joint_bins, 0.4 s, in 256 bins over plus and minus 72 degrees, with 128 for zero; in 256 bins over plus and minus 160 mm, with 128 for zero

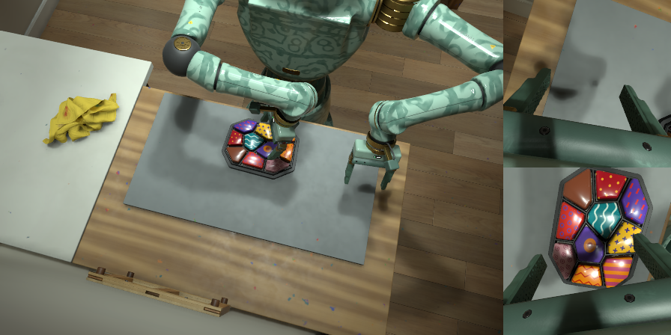R joints 109 2 -100 97 -132 121 118, 440 -1 134, 15 -30 -94, -91 -42 -1, 110. L joints 113 66 -108 129 -145 85 51, 499 287 140, 50 5 -87, 11 -99 0, 88. Torso joints 262. Base. Camera 849 97 1097, -30 -12 -95, -28 96 -3

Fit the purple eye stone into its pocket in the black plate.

145 131 128 133 134 138 120 255 128 128 128 128 128 128 128 203 128 128 128 128
